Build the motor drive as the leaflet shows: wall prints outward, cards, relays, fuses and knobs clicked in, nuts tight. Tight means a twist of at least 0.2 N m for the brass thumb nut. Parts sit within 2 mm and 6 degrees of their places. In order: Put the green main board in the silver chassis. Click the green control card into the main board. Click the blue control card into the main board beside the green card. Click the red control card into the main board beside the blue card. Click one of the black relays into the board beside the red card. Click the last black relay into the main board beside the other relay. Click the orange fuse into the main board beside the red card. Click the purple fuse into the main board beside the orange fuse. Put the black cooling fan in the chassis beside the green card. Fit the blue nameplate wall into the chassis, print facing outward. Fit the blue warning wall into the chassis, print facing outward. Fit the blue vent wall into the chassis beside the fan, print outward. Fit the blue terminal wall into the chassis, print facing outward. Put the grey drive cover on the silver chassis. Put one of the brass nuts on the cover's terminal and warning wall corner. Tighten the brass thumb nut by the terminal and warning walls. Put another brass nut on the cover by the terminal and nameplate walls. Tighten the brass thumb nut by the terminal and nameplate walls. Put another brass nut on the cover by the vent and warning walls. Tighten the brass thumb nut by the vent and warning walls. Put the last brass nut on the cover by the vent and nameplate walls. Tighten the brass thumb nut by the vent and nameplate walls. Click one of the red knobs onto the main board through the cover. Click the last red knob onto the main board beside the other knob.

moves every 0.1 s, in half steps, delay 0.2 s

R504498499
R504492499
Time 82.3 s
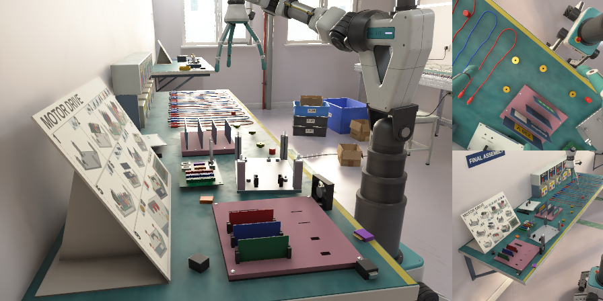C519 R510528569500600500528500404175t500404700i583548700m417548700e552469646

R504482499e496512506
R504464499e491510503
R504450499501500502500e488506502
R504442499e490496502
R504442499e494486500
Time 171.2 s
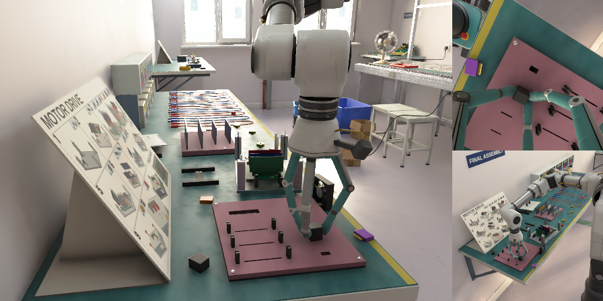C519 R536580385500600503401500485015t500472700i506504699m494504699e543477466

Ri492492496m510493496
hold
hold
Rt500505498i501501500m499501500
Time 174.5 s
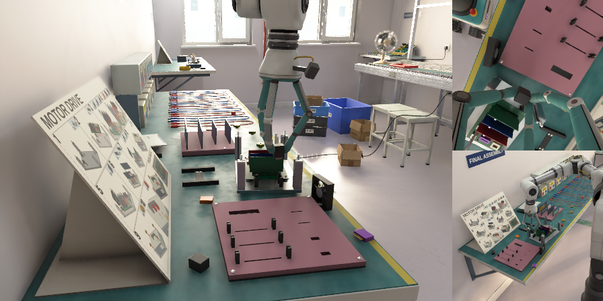C519 R525557431495600500400495492011t500476698i503505698m497504699e561464508

R470484628500506504500e582502572
R472500627499506503500e577508563
R474524620499506503500
R476550609500506504500
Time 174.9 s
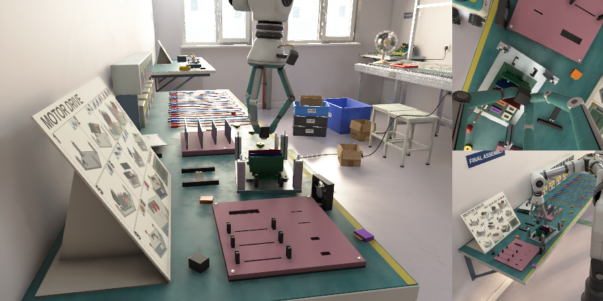C519 R520553453493600499400493496011t500476698i503505698m497504699e575463523

R482574579
R491588550
R498580522
R500560506
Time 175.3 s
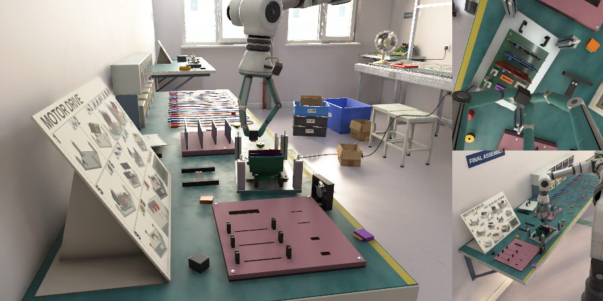C519 R515562471491600499400491499011t500476698i503505698m497504699e585466530

R502532499
hold
hold
hold
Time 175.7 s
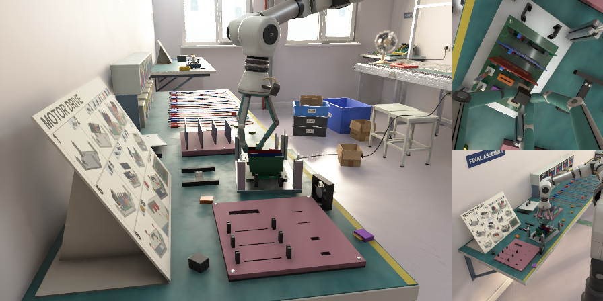C519 R515573473491600499400491499011t500476698i503505698m497504699e584469529

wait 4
R501496497
hold
hold
R503500497501500502500
R504506499
R504510499501502502500
R502512499
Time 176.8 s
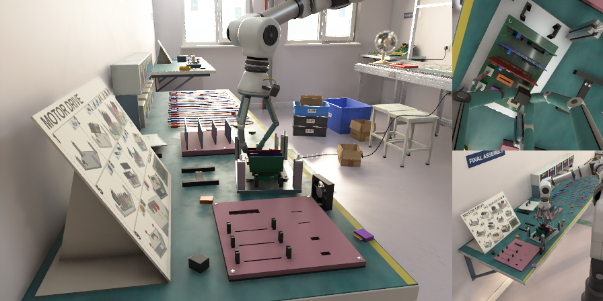C519 R515573473490600499400490499011t500476698i503505698m497504699e584469529

R501514497
R503514497
R504512499
hold
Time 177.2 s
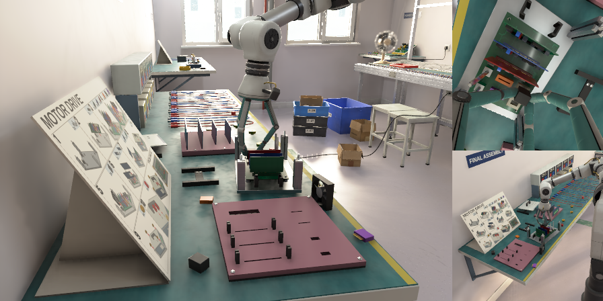C519 R515575473490599499401490500011t500476698i503505698m497505699e583469529

hold
R504514500
R504518500
R504522500
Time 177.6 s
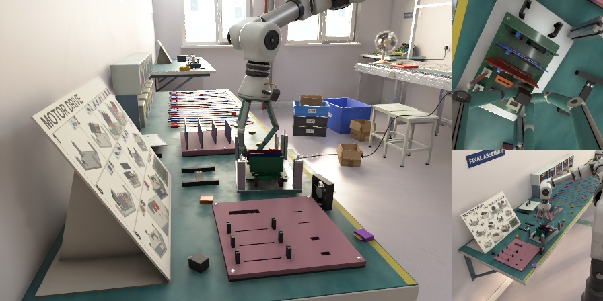C519 R515575473489599499401489500011t500477698i503505698m497505698e583470529

R504526500
R503526501
Rm542472471
hold
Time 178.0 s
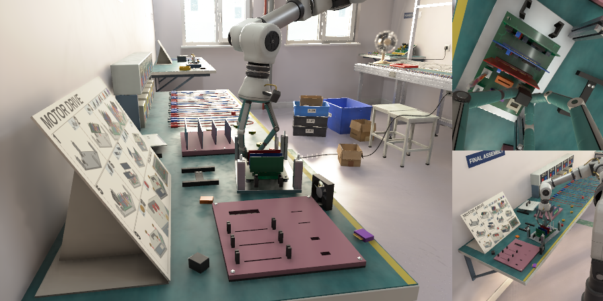C519 R515576473489599499401489500011t500477698i503505698m497505698e583470529

hold
R503512501
R502506499500500500500
R504502499
R503498497
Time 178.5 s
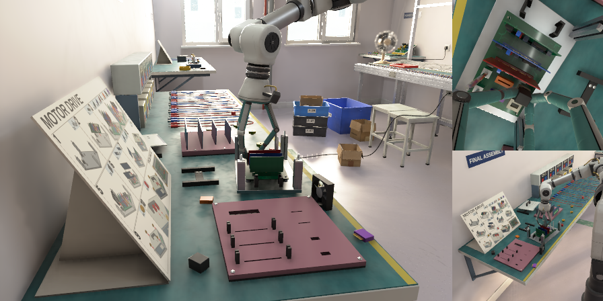C519 R515577473490599499401490500011t500477698i503505698m497505698e583470529

R503498497
hold
hold
R504496499
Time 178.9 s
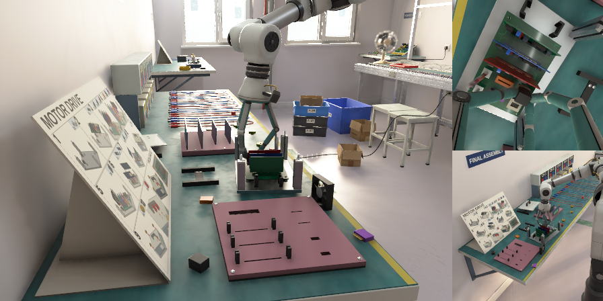C519 R515576473490599499401490500011t500477698i503505698m497505699e583470529

hold
hold
hold
Rt500523493i473482485m527482485
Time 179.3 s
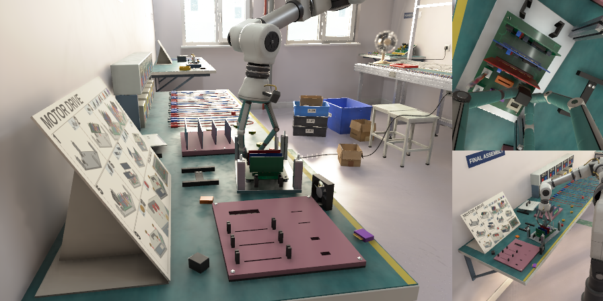C519 R515576473490599499401490500011t500477698i503505698m497505699e583470529

R501498497t500504499i495497498m505497498
Rt500499500i501500500m499500500
Rt500499500i502501500m498501500
Rt500499500i502500500m498500500
Rt500499500i503501500m498501500
Rt500492500i510504500m490504500
Rt500488501i519508500m481508500
Rt500490501i516507500m484507500
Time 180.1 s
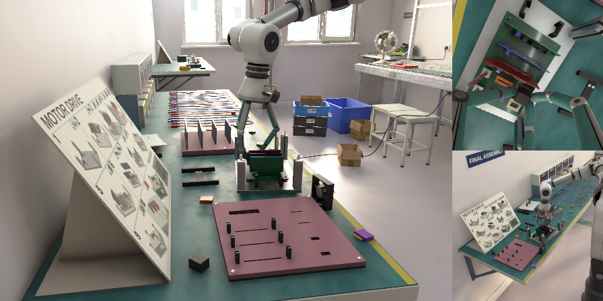C519 R515576473490599499401490500019t500473698i507507699m493507699e583470529

Rt500497501i509504500m491504500
Rt500503500
Rt500505500i500499500
Rt500505500
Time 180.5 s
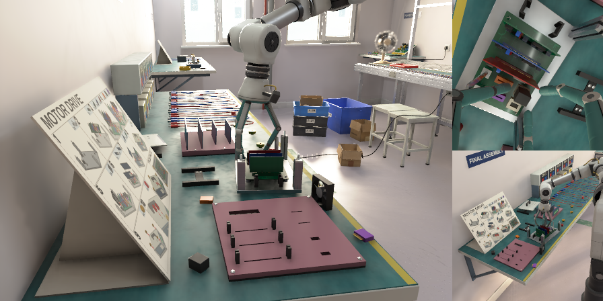C519 R515576473490599499401490500049t500463700i524515699m476515699e583470529

R501496497t500504500
Rt500504500
Rt500504500
R502496499
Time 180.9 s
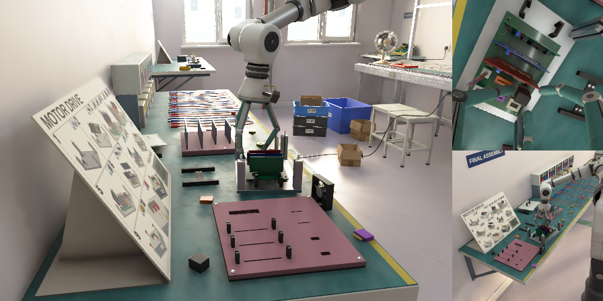C519 R515576473490599499401490500045t500469699i524514699m476515699e583470529

hold
hold
R502480499
R503458497500502500500
R500430489500510500500
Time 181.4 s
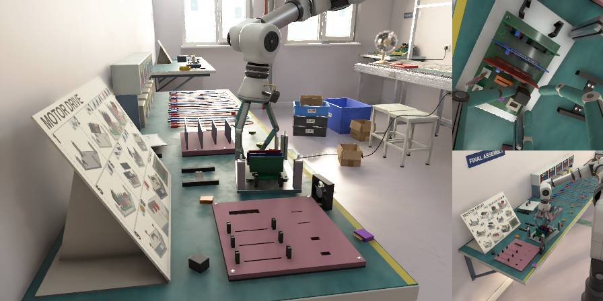C519 R514576473490599499401490500043t500472699i524514699m476515699e583470529

R498414477499522503500
R493416453500546504500
R487430430498570507500
R483452413496588508500
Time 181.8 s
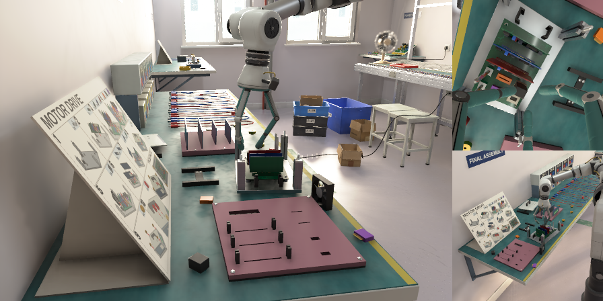C519 R514567472489599499401489505043t500472699i524514699m476515699e584468530

R480470405495594510500e435488451
R480484405492598512500e431490440
R482492404492598514500
R482498404490598514500
